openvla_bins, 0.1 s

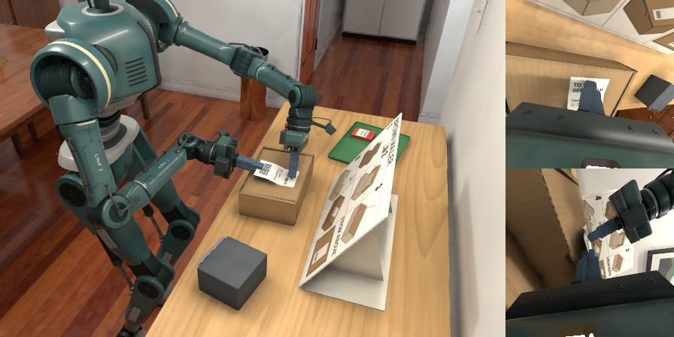R 16 -4 1265, 95 28 -14, 14 -79 -60, 0. L 109 12 1249, -11 96 28, -27 24 -93, 0. Base. Camera 831, 1 -81 -59

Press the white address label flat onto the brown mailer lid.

128 128 128 128 128 128 0 128 129 128 128 128 128 0 128 128 128
